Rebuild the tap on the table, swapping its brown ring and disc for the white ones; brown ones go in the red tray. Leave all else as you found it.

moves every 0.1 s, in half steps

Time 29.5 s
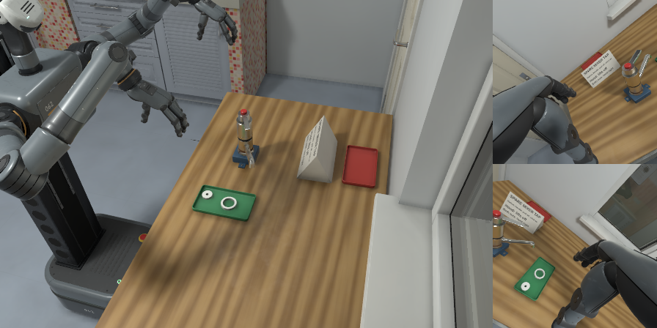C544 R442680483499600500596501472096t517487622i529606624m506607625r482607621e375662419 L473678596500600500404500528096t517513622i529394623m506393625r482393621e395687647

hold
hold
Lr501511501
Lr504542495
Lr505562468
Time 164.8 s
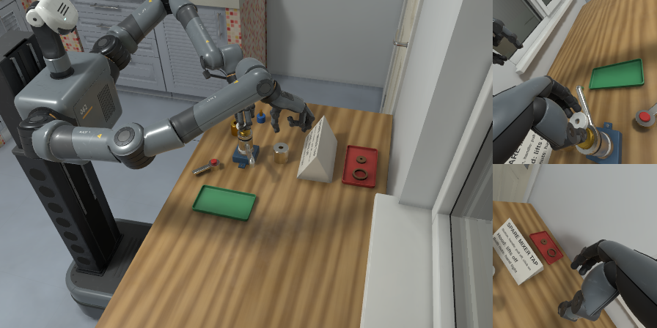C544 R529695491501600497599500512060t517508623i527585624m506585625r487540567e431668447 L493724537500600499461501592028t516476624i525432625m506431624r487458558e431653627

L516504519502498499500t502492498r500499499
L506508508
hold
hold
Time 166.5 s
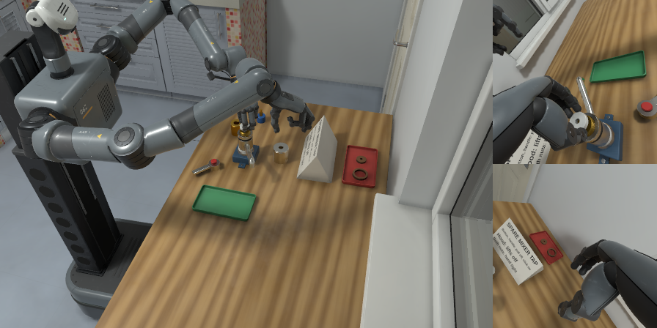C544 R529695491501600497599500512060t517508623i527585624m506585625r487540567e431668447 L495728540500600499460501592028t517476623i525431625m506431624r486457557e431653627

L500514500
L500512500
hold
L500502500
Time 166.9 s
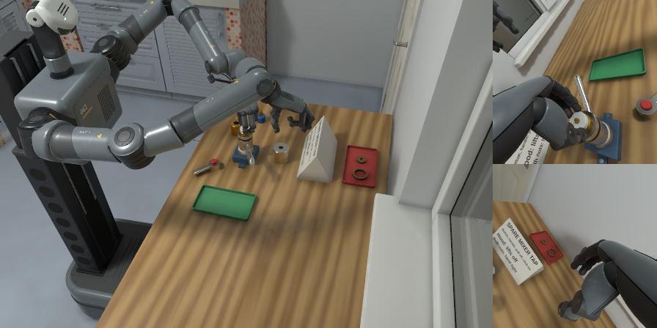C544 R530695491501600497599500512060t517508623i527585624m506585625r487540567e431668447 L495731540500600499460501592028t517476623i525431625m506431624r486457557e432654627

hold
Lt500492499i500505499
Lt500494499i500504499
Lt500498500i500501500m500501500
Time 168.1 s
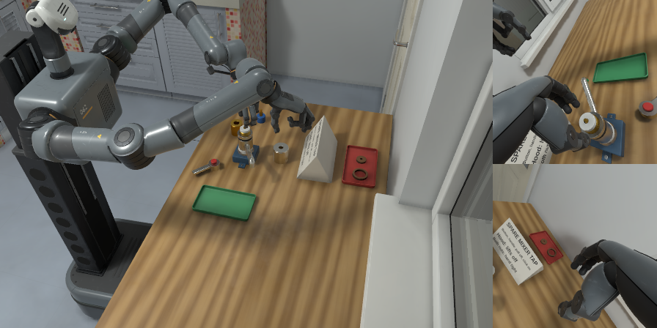C544 R530695491501600497599500512060t517508623i527585624m506585625r487540567e431668447 L496724542500600499459501591047t517485624i526421625m506421625r487458560e428653630

L525510581500494500500r500501505
L529528595501492502500
L531536600500492500500
L529538601502492499500e479508516
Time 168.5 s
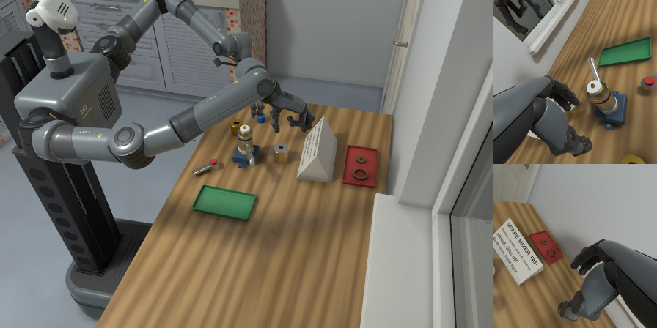C544 R529695491501600497599500512060t517508623i527585624m506585625r487540567e431668447 L501726560500600499454501589059t517491624i527415625m506415624r487459566e422656635

L529538601502490499500e484506512
L529540597500490500500
L528544593500492500500
L522546576502492499500r500500501
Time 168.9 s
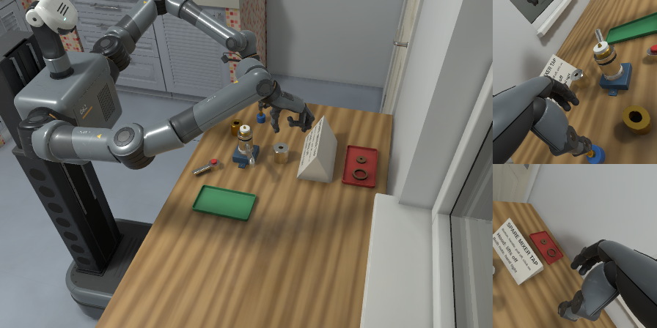C544 R529695491501600497599500512060t517508623i527585624m506585625r487540567e431668447 L507735582500600499448501585059t517491624i527415625m506415624r487459566e420658637

L516544554503492501500
L510538531501494502500
L504528514500494500500
L500516504
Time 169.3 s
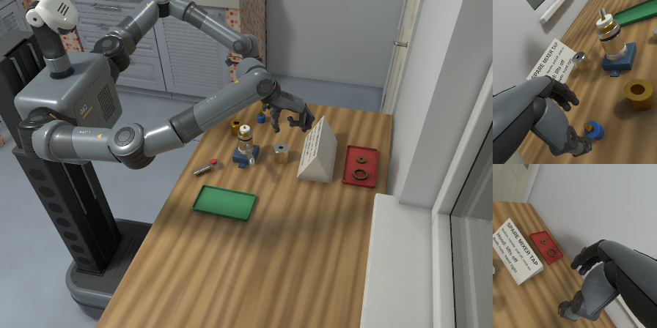C544 R530695491501600497599500512060t517508623i527585624m506585625r487540567e431668447 L510745593500600500443500582060t517492624i527415625m506415624r487459567e421660637

hold
hold
hold
L502518499t500498500i500502500m500503500
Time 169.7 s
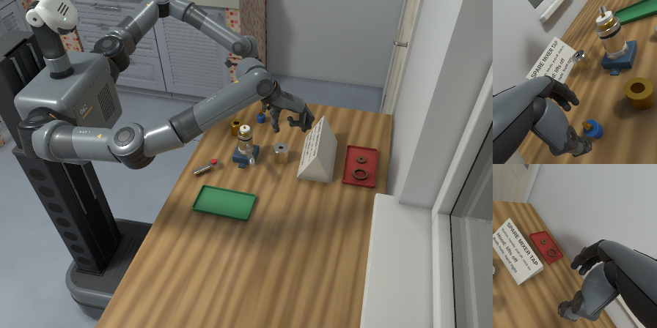C544 R529695491501600497599500512060t517508623i527585624m506585625r487540567e431668447 L510745593500600500443500582060t517492624i527415625m506415624r487459567e421660637

L501536497t500495500i500504500m500505500
L501550497i500504500m500505500
L499554498t500496500i500505500m500505500e522512490
L500548500t500496500i500505500m500505500e519508489
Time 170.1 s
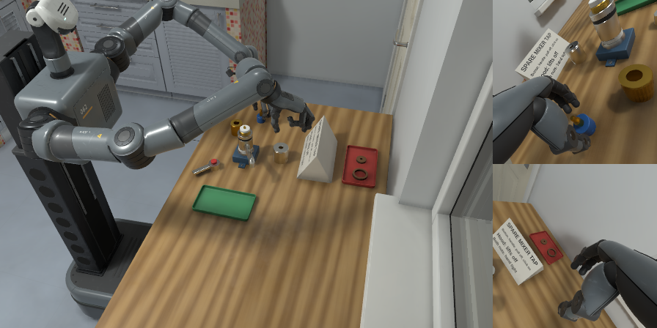C544 R530695491501600497599500512060t517508623i527585624m506585625r487540567e431668447 L510756592500600500443500582049t517486624i526421625m506421625r487459567e425663636

L500538500t500496500i500505500m500505500
L500526500t500496500i500505500m500505500
L500516500t500496500i499506500m500505500
L499508498t500496500i499506500m500505500
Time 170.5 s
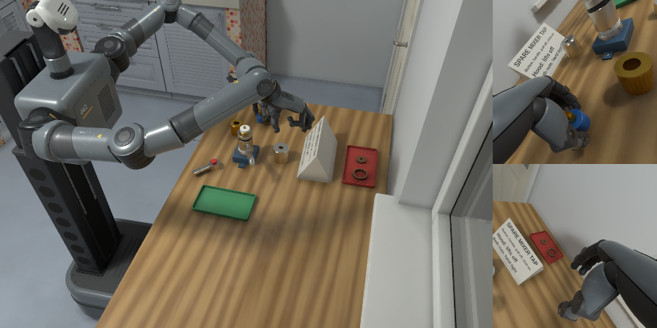C544 R530695491501600497599500512060t517508623i527585624m506585625r487540567e431668447 L510762592500600500443500582037t517482624i526428625m506428625r487459567e427665634

Lt500496500i499506500m500505500
Lt500495500i499506500m500505500
Lt500495500i499506500m500505500
Lt500500499i500501500m500505500
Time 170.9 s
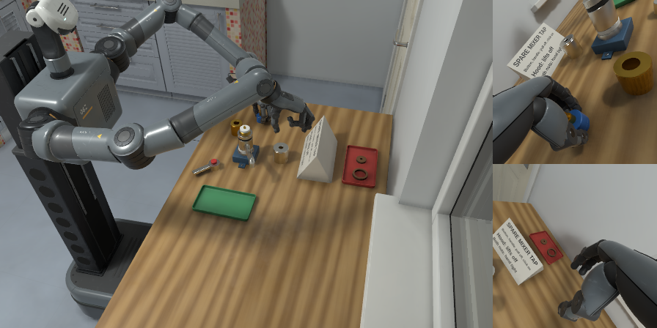C544 R529695491501600497599500512060t517508623i527585624m506585625r487540567e431668447 L510762592500600500443500582029t517479624i525433625m506433625r487459567e428665634

L500496500t500493499i500504499m500502499r500500499
L500482500t501485497i499507498m500504498r500500497
L497464495500498500500t502479495i499509497m500507497
L492442477i499510497r500500497
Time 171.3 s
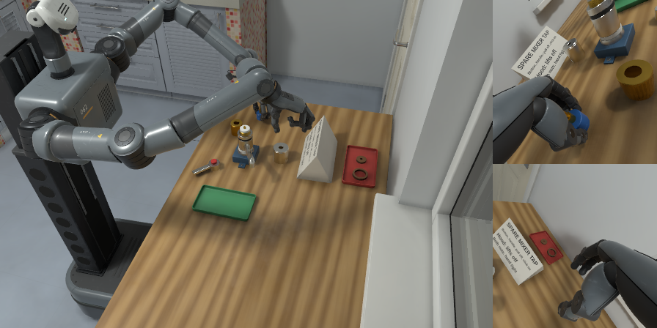C544 R530695491501600497599500512060t517508623i527585624m506585625r487540567e431668447 L510757591500600500442500582027t517477623i525433625m506433625r487459564e426664635

L486428456t502480495i499511497m500509497r500500497
L480426434r500500497
L475432419500498500500r500500497
L474434411
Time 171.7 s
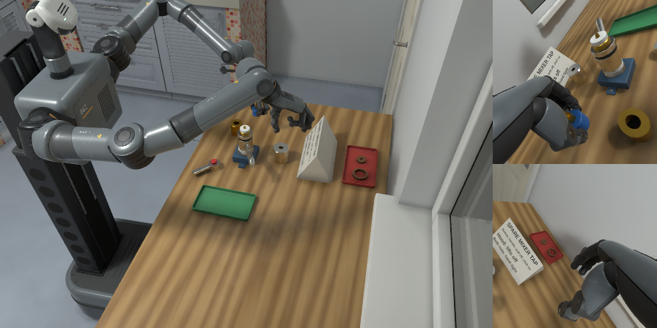C544 R529695491501600497599500512060t517508623i527585624m506585625r487540567e431668447 L506741576500600500442500581027t517477623i525433625m506433625r487459560e422659636

L472438407500498500500r500499497e500476491
L472438407
L472438407500498500500
L472442407r500499498
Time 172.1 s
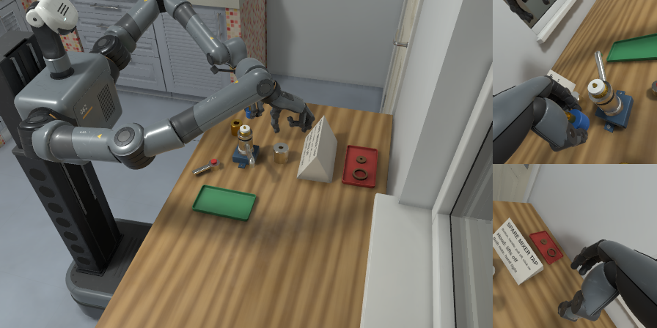C544 R529695491501600497599500512060t517508623i527585624m506585625r487540567e431668447 L501729559501600500441500581027t517477623i525433625m506433625r487458558e423654634

L473448413498498501500
L478464424498498501500
L481484440
L489502463500498500500
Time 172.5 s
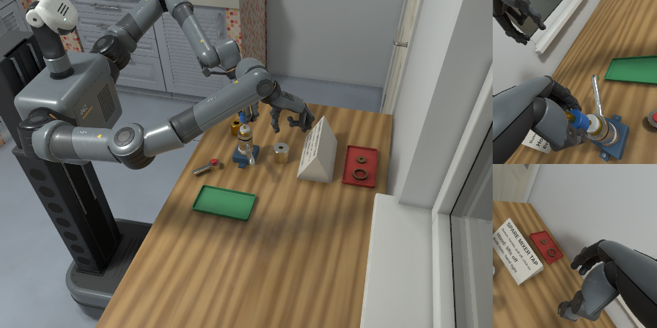C544 R529695491501600497599500512060t517508623i527585624m506585625r487540567e431668447 L496722541500600500440500580027t517477623i525433625m506433625r486458556e427651630

L495514485e510494489
L498512496
hold
hold
L500504500
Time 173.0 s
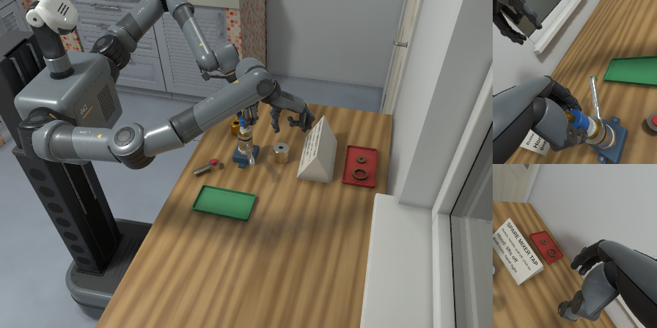C544 R529695491501600497599500512060t517508623i527585624m506585625r487540567e431668447 L496723540500600500439500579027t517477623i525433625m506433625r486458556e429651628

L500510500
L500514500
L500514500
L500514500
